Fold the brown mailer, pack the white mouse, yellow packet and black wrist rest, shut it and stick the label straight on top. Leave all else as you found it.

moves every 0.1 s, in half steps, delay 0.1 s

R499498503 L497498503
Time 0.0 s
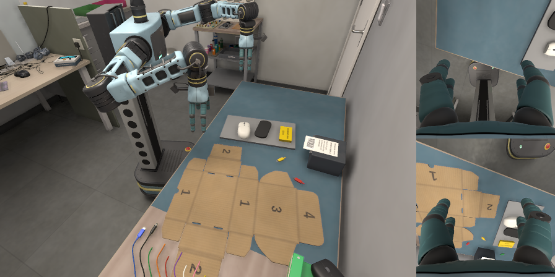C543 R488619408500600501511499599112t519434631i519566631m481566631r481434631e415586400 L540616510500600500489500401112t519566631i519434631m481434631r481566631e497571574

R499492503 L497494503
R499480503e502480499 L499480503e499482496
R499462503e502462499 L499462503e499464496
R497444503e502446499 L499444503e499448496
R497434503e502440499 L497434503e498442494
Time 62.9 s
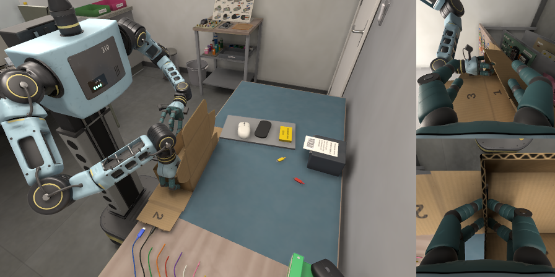C543 R462662368501600499535500594000t519493631i519508628m481507627r481493628e396618331 L455640418478521405504598521084t518550631i519450631m481450631r481550631e431611535

Rt500506497
Rt500508496
Rt500511495
Rt500514494
Rt500515493
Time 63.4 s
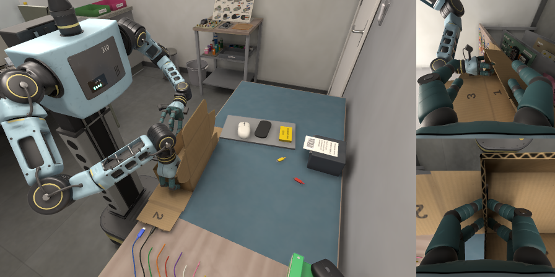C543 R462662368501600499535500594000t519494630i519508628m481507627r481493628e396618331 L455640418478521405504598521084t518550631i519450631m481450631r481550631e431611535

hold
hold
hold
Lt500501500i500498500m500498500r500502500
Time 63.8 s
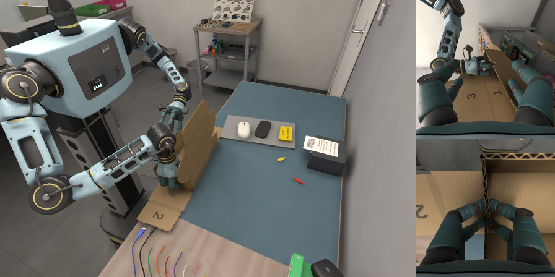C543 R462662368501600499535500594000t519497629i519510629m481507627r481493628e396618331 L455640418478521405504598521084t518550631i519450631m481450631r481550631e431611535

Lt500511499i500489499m500488499r500511499
Lt500525494i500473493m500472493r500527494
Lt500534488i500462485m500462485r500534488
Lt500531485i500466483m500466483r500532485
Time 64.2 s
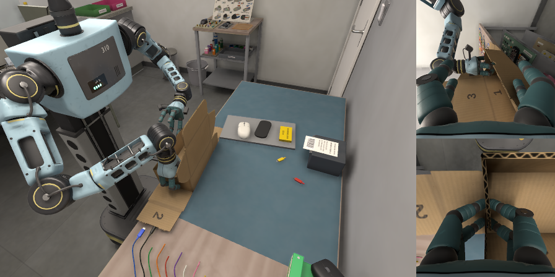C543 R462662368501600499535500594000t519497629i519511629m481507627r481493628e396618331 L455640418478521405504598521112t518567628i519434629m481434629r481566629e431611535

Lt500519488i500478486m500478486r500523486
Lt500511492
hold
Li500498498r500502498
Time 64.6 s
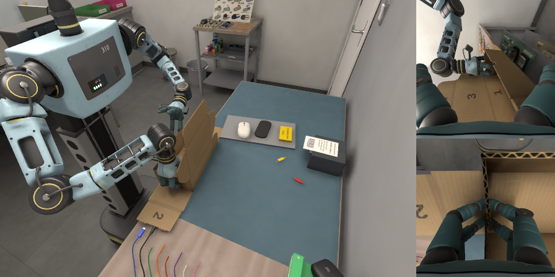C543 R462662368501600499535500594000t519497629i519511629m481507627r481493628e396618331 L455640418478521405505598521112t518593614i519407614m481407614r481593614e430611535

R497504499499500496500 L503498503499498504500
R497506499495500485500 L516498510504492518500
R498508501492500475500 L528498514507486529500
R498508501487500468500 L537498517510484537500
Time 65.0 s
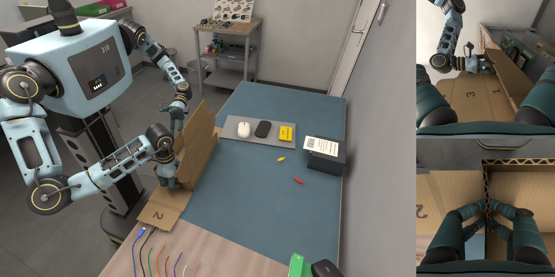C543 R462662368505600498535500594000t519497629i519511629m481507627r481493628e395618330 L457640419479521404499598521112t518595613i519406613m481406613r481594613e430611535

R498508501486500465500 L540498519509482541500
R498508501486500463500 L540498520509482541500
R498508501489500466500 L541500522509482541500
R500510500493500477500t500497501 L539504523511482541500
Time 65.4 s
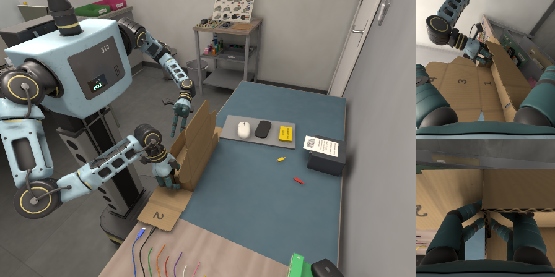C543 R463663368525596490535501594000t519498629i519511629m481508628r481493628e389618328 L463640422484522404474593525112t518595613i519406613m481406613r481594613e432608537

Rt499495502 L539506523511482541500
Rt499494502 L540510525511482541500
Rt499494503 L540512525509482541500e516476511
Rt499495504 L537512524509482541500
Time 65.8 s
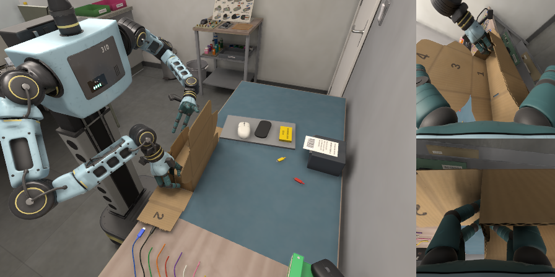C543 R463663368531594488535500594000t519496628i519510628m481507628r481493628e386618327 L469641426488524404453584527112t518595613i519406613m481406613r481594613e435605539

Rt499497504 L536514520510484543500
L535520516510486543500
L535524510510488543500
R501512497t501501500 L533528506508490544500
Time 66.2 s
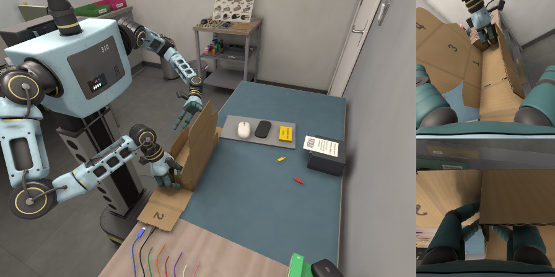C543 R463662368531594488535500594000t518495630i519510628m481508628r481493628e386618328 L476644430490527404429566526112t518595613i519406613m481406613r481594613e438602540

Rt501502499 L533530504508492544500
Rt502502498 L530532503506494544500
Rt502503498 L528532503506494544500
Rt502504498 L526532502507494546500
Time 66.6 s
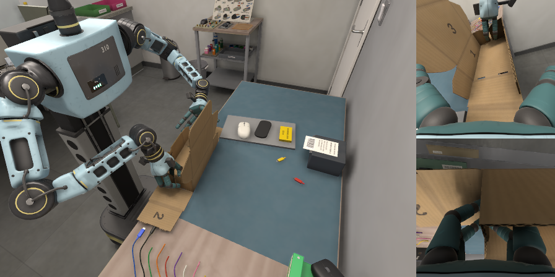C543 R463663368531594488535500594000t519495629i519509628m481507628r481493628e386618328 L481649431488528405414544524112t518595613i519406613m481406613r481594613e441604537

Rt501506499 L523534499511498545500
L517532494512504542500
L514530491515510539500
L511528488517516539500
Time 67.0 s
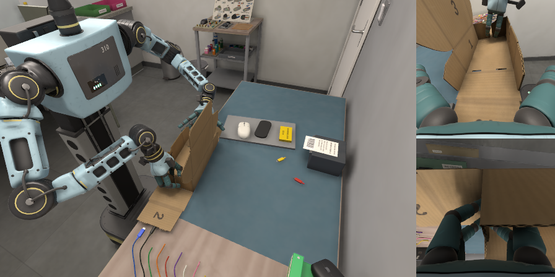C543 R463663368531594488535500594000t519495629i519510628m481507628r481493628e386618327 L485655431480528406405519526112t518595613i519406613m481406613r481594613e446607532

L506524487515518533500
L503514491511514522500
hold
hold
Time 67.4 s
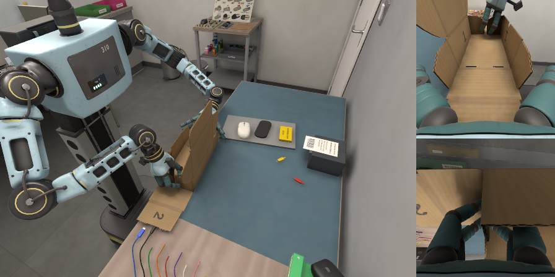C543 R463663368531594488535500594000t519496629i519510628m481507628r481493628e386618327 L486658430467530411406500535112t518595613i519406613m481406613r481594613e452611526

hold
hold
L502500499t500489507i500511507m500511507r500489507
Lt500486509i500513509m500513509r500487509
L501500497i500513509m500513508
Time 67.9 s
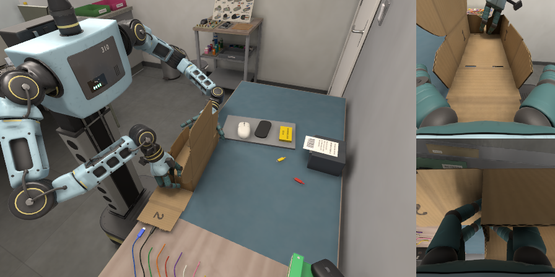C543 R463663368531594488535500594000t519496629i519510628m481507628r481493628e386618327 L486659430466531411406500535112t518589617i519410616m481410616r481590617e452611525

Lt500488507i500513508m500512508r500488507
L499500496t500488508i500507505m500511507r500489507
L499500496i500497497m500511507
L498500494t500503498i500494496m500514507r500487507
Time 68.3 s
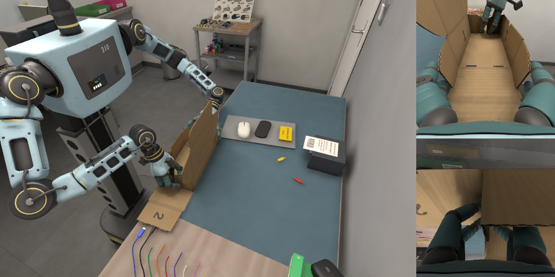C543 R463663368531594488535501594000t519496629i519510628m481507628r481493628e386618327 L486658430467531411406500535112t518574626i519421624m481424626r481576625e453611525

Lm500513504r500487505
Lm500499499r500488503
L499500496t500498502i500501501m500499500r500501500
Lt500488506i500513507m500511504r500490504
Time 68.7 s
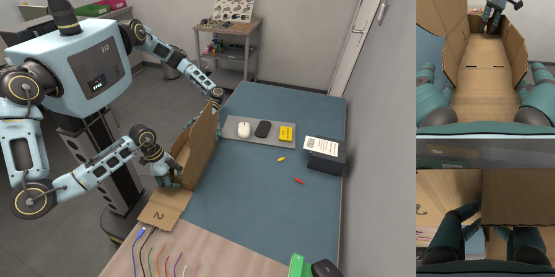C543 R463663368531594488535500594000t519496629i519510628m481507628r481493628e386618327 L486659429466531411406500535112t518579623i519416620m481432629r481564630e453611525

Lt500479509i500526512m500529508r500475506
L499500496t500475507i500534512m500540506r500462505
Lt500481504i500529508m500534503r500468503
L498500494t500475502i500535506m500535495r500466495
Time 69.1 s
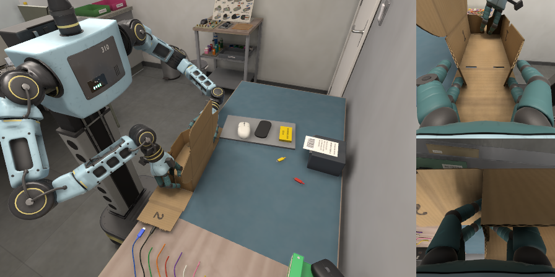C543 R463663368531594488535500594000t519496629i519510628m481507628r481493628e386618327 L486659429466531411406500535098t518555633i519441632m481456636r481544636e453611525

L498498492t500484500i500521504m500520495r500481495
L494498489t500482497i500516499m500518491r500482491
L494500487i500508496m500503496r500496496
L492500484i500503496m500497499r500502499
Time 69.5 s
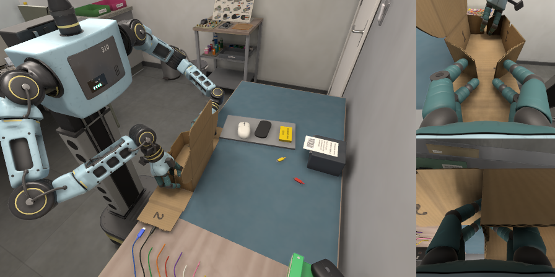C543 R463663368531594488535500594000t519496629i519510628m481507628r481493628e386618327 L485658428466531411406500535054t518534632i519464635m481483629r481518630e453611524

L494500481t500490498i500508496m500502500r500497500
L491500478t500491499m500504500e506502494
L489500472t500502500m500492501r500508501
L487500468t500506500i500502499m500487501r500513501
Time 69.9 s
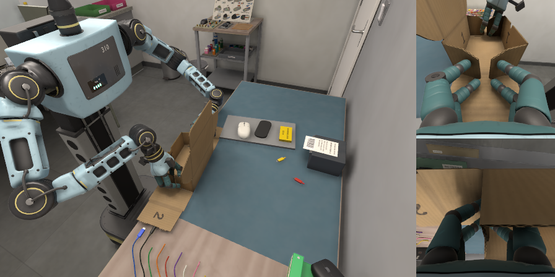C543 R463663368531594488535500594000t519496629i519510628m481507628r481493628e386618327 L484659425466531411406500535040t518525630i519469631m481484629r481516629e453612523

L486500465t500509501i500499500m500486502r500515502
L482500459t500506501i500496501m500490501r500510501
L482500459t500505501i500495501m500493501r500507501
L488500470i500494500m500495500r500505500
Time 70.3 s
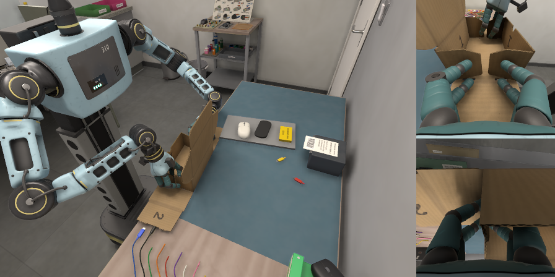C543 R463663368531594488535501594000t519496629i519510628m481507628r481493628e386618327 L482659419466531411406500535047t518533631i519470631m481469631r481531631e454613521

Lt500503500i500496500m500496500r500504500
Li500497500m500497500
L499500496i500497500r500502500
Lm500498500
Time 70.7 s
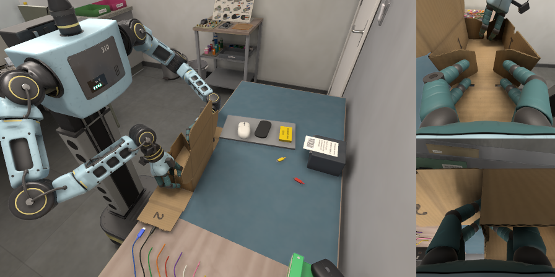C543 R463663368531594488535500594000t519496629i519510628m481507628r481493628e386618327 L481659416466531411406500535053t518536631i519466631m481465631r481535631e454615520

Lt500502500
Lr500501500
hold
L496500493t500503500i500496500m500498500r500502500
L492500484t500507501i500492501m500493501r500507501
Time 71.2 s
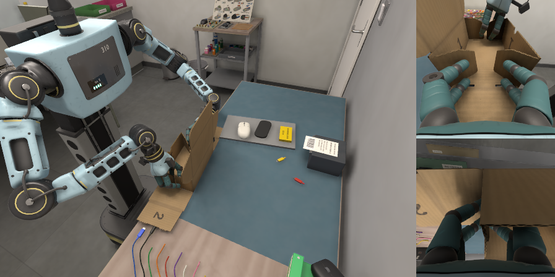C543 R463663368531594488535500594000t519496629i519510628m481507628r481493628e386618327 L481659416466531411406500535054t518536631i519466631m481464631r481536631e454615520

L490500476t500512500i500487500m500489500r500512500
L489498472t500512500i500487500m500488500r500512500
L489498474t500510500i500488500
L491500480t501507499i500490500
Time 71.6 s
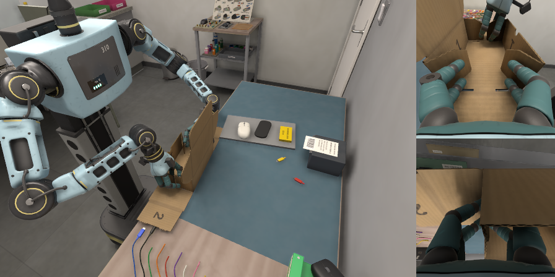C543 R463663368531594488535500594000t519496629i519510628m481507628r481493628e386618327 L480659413466531411406500535073t518546631i519456631m481455631r481545631e454616518

L493500485t501505499i500492500
Li500494499
L504500513
L517500545
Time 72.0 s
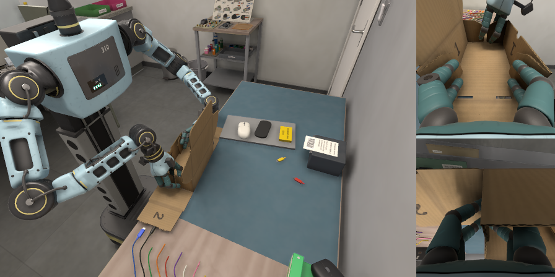C543 R463663368531594488535500594000t519496629i519510628m481507628r481493628e386618327 L479658411466531411406500535087t519552631i519448631m481450631r481549631e454616517

L529500575
L536500591t500501500i500499500e496470539
L530500579
L520500548t499499500i500502500
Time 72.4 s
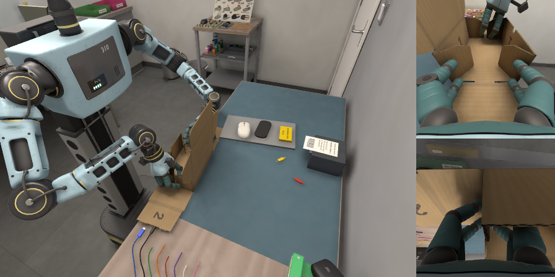C543 R463663368531594488535500594000t519496629i519510628m481507628r481493628e386618327 L483658421466531411406500535090t519552631i519446631m481450631r481549631e453613522

L507500521t499498500i500503500
L502500506t500497500i500503500
hold
hold
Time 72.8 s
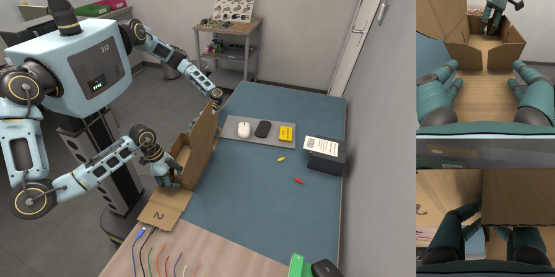C543 R463663368531594488535500594000t519496629i519510628m481507628r481493628e386618327 L485658427466531411406500535086t518551631i519448631m481450631r481549631e453611524

hold
hold
L475496521495500485500t500504500i500497500m500496500r500505500
L451492543492500469500
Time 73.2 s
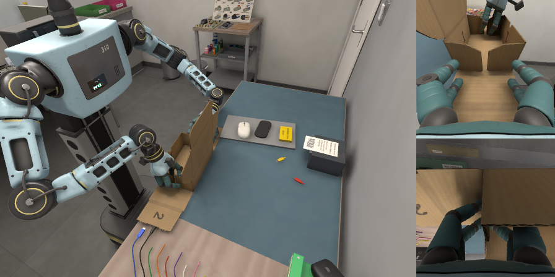C543 R463663368531594488535500594000t519496629i519510628m481507628r481493628e386618327 L485658427466531411406500535085t519550631i519449631m481450631r481549631e453611524

L435492559488500458500r500504500
L434494562489502455500
L443504557489504455500
L454514553489506455500e463458542
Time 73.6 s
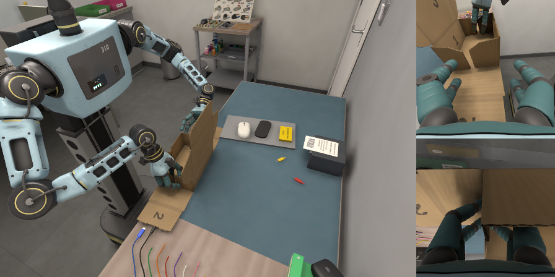C543 R463663368531594488535500594000t519496629i519510628m481507628r481493628e386618327 L477657435473533409408520534091t519554631i519447631m481447631r481554631e445605535

L464522552489506455500
L471524552491506454500
L473526551491506453500
L474526549491508453500e451496516
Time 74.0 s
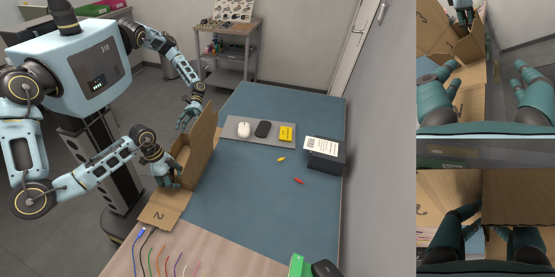C543 R463663368531594488535500594000t519496629i519510628m481507628r481493628e386618327 L470660444480534408418546535091t519554631i519446631m481447631r481554631e439598541

L476526548491508453500e440508509
L478526547491506454500
L478526549491506454500
L481528546491506454500
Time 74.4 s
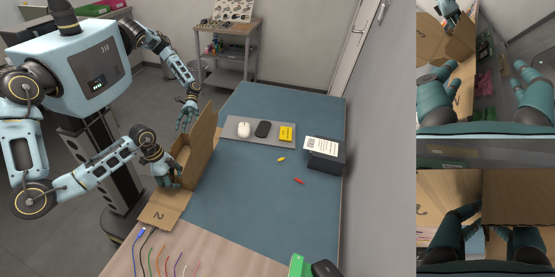C543 R463663368531594488535500594000t519496629i519510628m481507628r481493628e386618327 L466665453485534407435568535091t519554631i519446631m481447631r481554631e430598543

L488532540493508454500
L498538532493510454500
L507546523496514455500
L515552514498516454500
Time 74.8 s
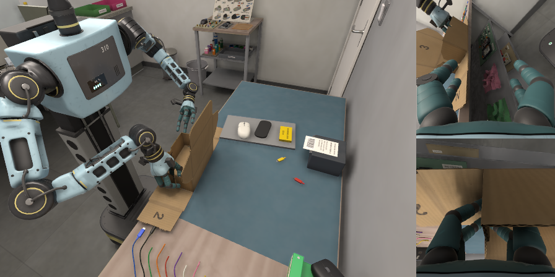C543 R463663368531594488535500594000t519496629i519510628m481507628r481493628e386618327 L464670460490533406457584534091t519554631i519446631m481447631r481554631e421601542

L520554510498516456500
L523554507498516456500
L530552503498514456500
L537546498498514461500e524542465
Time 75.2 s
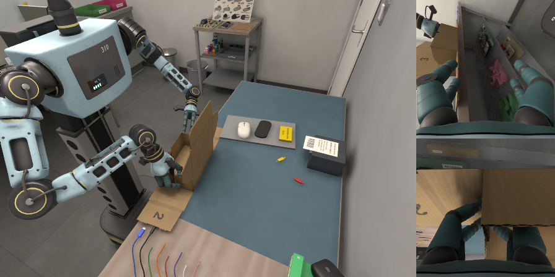C543 R463663368531594488535500594000t519496629i519510628m481507628r481493628e386618327 L467679463490533406484592534091t519554631i519446631m481447631r481554631e420609537

L551530488499510473500e536534469
L559510481e541522476
L547480482e528500495
L526452489501500497500e510478518
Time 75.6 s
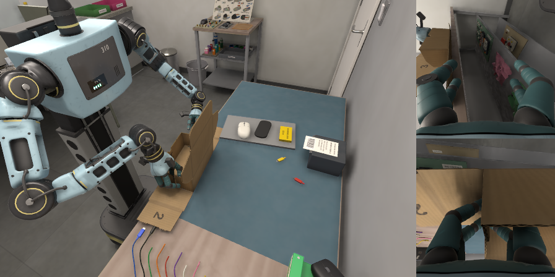C543 R463663368531594488535500594000t519496629i519510628m481507628r481493628e386618327 L474684461490533406503594533091t519554631i519446631m481447631r481554631e425616531

L508428491
L498414486
L491404473500502500500m500499500
L488400462500508500500
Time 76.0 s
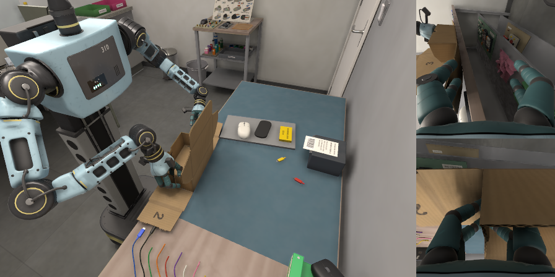C543 R463663368531594488535500594000t519496629i519510628m481507628r481493628e386618327 L478675460490535407504594534091t519554631i519446631m481447631r481554631e426611535

L485400448498518501500e528456527
Rt500501500 L486408437498530501500
Rt499502499 L495420426498538501500
L505434420500540500500m500498500
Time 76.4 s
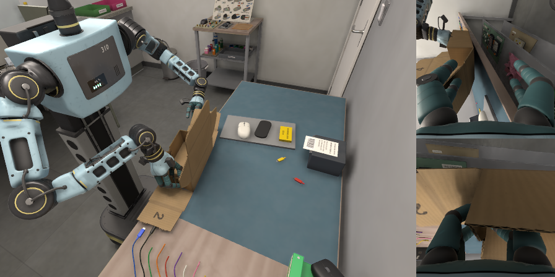C543 R463662368531594488535500594000t519495630i519509628m481507628r481493628e386618327 L475658452483535408506594534091t519554631i519446631m481447631r481554631e429603540

Rt498504498 L518448414500536500500
R499512496499500498500t498506498 L528460411500530500500m500497499
Rt499507498 L529472410500520500500
L526482413
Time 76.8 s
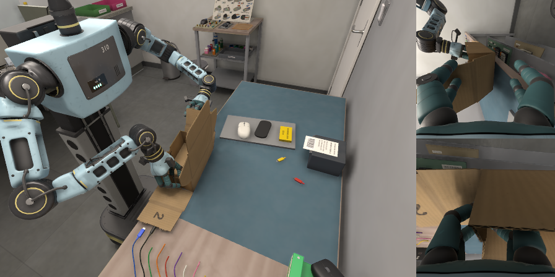C543 R463663368531594488535500594000t518495629i519509628m481507628r481493628e386618327 L477649439464534413513594531091t519554631i519446631m481447631r481554631e442608534

L521488415503498497500
L513492418509492495500
L504496423518488492500
L496498430524486490500
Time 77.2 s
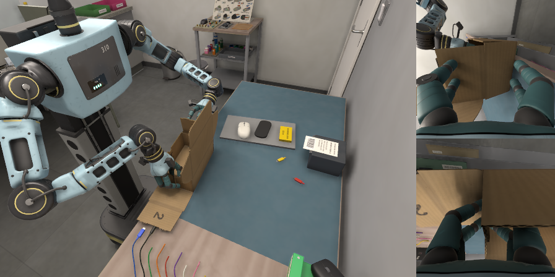C543 R463663368531594488535500594000t518496629i519510628m481507628r481493628e386618327 L481646425461536415515593533091t519554631i519446631m481445630r481554631e449614524

L495498451518488492500m500500501
L498498473511492494500m500501501
L499500490
Li500499501
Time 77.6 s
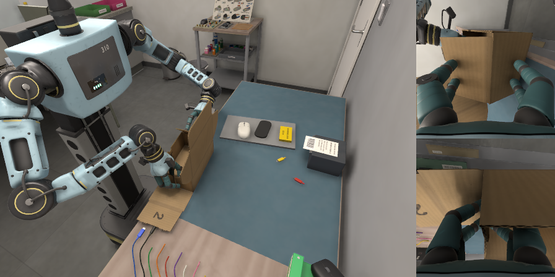C543 R463663368531594488535500594000t518496629i519510628m481507628r481493628e386618327 L481646416468546417516589543091t519554631i519446631m481444631r481554631e452614522

hold
Lm500501501
L499502496507498496500t500494500i500504500m500505500r500496500
L499508492519492487500
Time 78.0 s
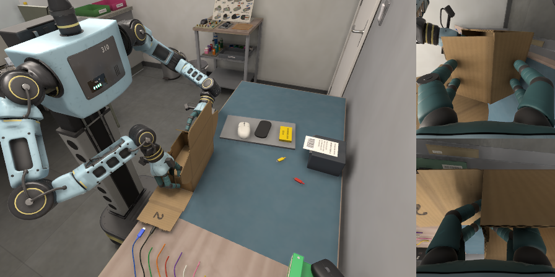C543 R463663368531594488535500594000t518496629i519510628m481507628r481493628e386618327 L481646416469547417517588544091t519554631i519446631m481445631r481554631e452614522

L498514488531486479500t500494501r500496500
L500518487536482474500t500494501i500504500m500504500r500496500
L503516489536480469500t500495500i500505500m500505500r500496500
L503516491536482467500r500496500
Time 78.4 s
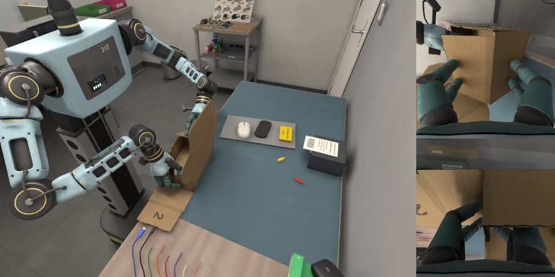C543 R463663368531594488535500594000t518496629i519510628m481507628r481493628e386618327 L481649414479560423521580557083t519547631i519448631m481450631r481550631e454612522

L504516492533482466500t500496500i500506500m500505500r500496500
L504516494532482464500t500495500i500501500m500505500r500495500
L507514496530480463500t500495500m500505500
L507512496527480460500t500495500m500505500r500495500
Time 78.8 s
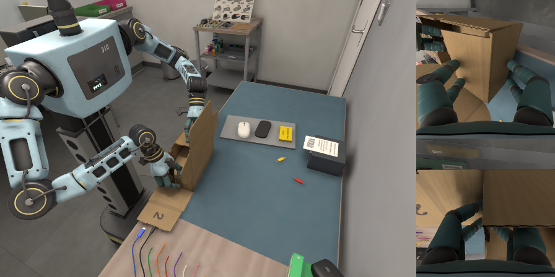C543 R463663368531594488535500594000t518496629i519510628m481507628r481493628e386618327 L482652413499576435528562573074t519541631i519451631m481455631r481545631e457612521

L510512497524482458500t500495500m500505500r500495500
L508512498524484456500t500495500m500505500r500495500
L508510498524486456500t500495500m500505500r500495500
L508510499524486456500t500495500m500505500r500495500
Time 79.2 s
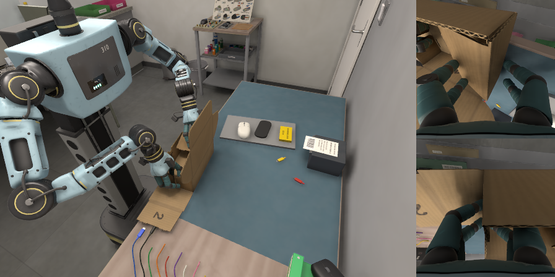C543 R463663368531594488535500594000t518496629i519510628m481507628r481493628e386618327 L484654413523582448532544584070t519535631i519449630m481460631r481540631e456616516

L508508499524488456500t500495500m500505500r500495500
L508510499523490455500t500495500m500505500r500495500
L506510500522492459500t500495500m500505500r500495500
L507508502522494465500t500495500m500505500r500495500
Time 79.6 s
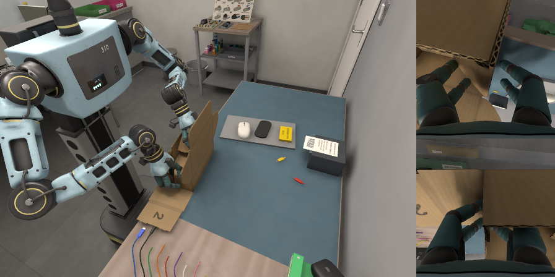C543 R463663368531594488535500594000t518496629i519510628m481507628r481493628e386618327 L485656414547580461535523591065t519529631i519448630m481466631r481535631e455620510

L506506504522496472500t500495500m500501500r500495500
L506506504522498478500t500495500r500495500
L506506504518500486500t500495500m500499500r500495500
L505506503t500495500r500495500
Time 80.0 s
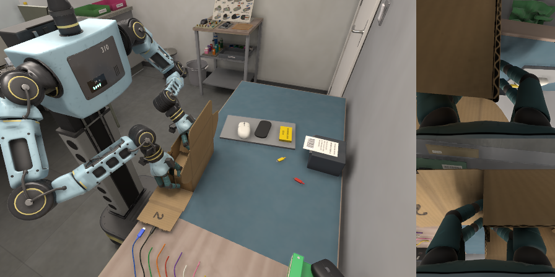C543 R463663368531594488535500594000t518496629i519510628m481507628r481493628e386618327 L486656414561574472535506593059t519523631i519448630m481468631r481529631e454623505

L504504501505500496500t500495500r500494500
Lt500495500r500494500
L502502499t500495500r500494500
Lt500495500r500494500
